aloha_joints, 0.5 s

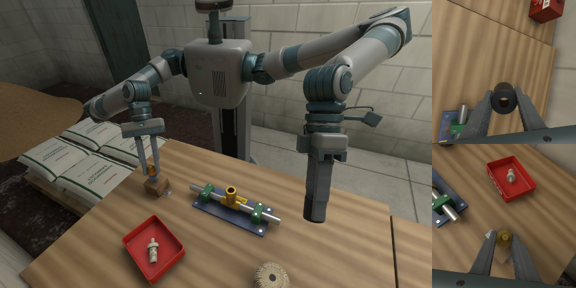R joints 77 22 -63 112 -119 93 46, 647 12 92, 46 30 -84, 55 -83 0, 28. L joints -36 123 37 99 -87 60 140, 681 498 177, 50 12 -86, 82 24 51, 42. Torso joints 570. Base. Camera 1000 439 584, -70 -36 -62, -40 91 -7
[-0.621, 2.139, 0.639, 1.726, -1.526, 1.052, 2.449, 0.33, 1.349, 0.379, -1.096, 1.948, -2.085, 1.620, 0.808, 0.22, 0.570, 0.000, 0.000, 0.000]

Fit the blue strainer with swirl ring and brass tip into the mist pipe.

[-0.621, 2.139, 0.639, 1.726, -1.526, 1.051, 2.448, 0.26, 1.476, 0.213, -1.073, 1.802, -2.002, 1.657, 0.769, 0.18, 0.570, 0.000, 0.000, 0.000]
